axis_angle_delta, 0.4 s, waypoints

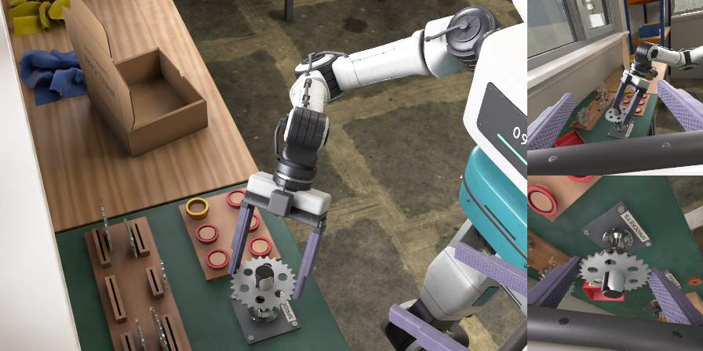R 511 -105 89, 44 37 -82, -64 77 0, 105. L 398 145 329, 35 -93 -14, -94 -35 -4, 128. Camera 819 542 1099, -29 -62 -73, -91 42 0

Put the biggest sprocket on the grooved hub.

right position: 0.0 0.0 -2.0; rotation: -0.20 -0.05 0.98 0.2; gripper: 11.8
left position: 0.0 0.0 0.0
